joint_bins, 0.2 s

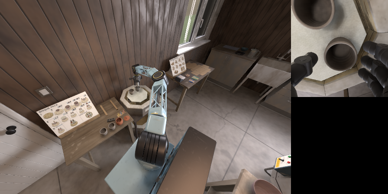R joints 67 83 65 55 111 -73 -155, 709 -613 173, 1 0 -100, 74 -67 1, 83, tips 0 -54 176, 30 51 178, 0 52 178, -30 51 178. Torso joints 679. Base. Head -52 46. Camera -11 139 1032, 42 -55 -72, -79 -61 0

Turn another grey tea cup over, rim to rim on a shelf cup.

129 124 130 129 129 125 128 138 128 128 128 128 128 128 128 128 128 128 128 128 128 128 128 128 128 128
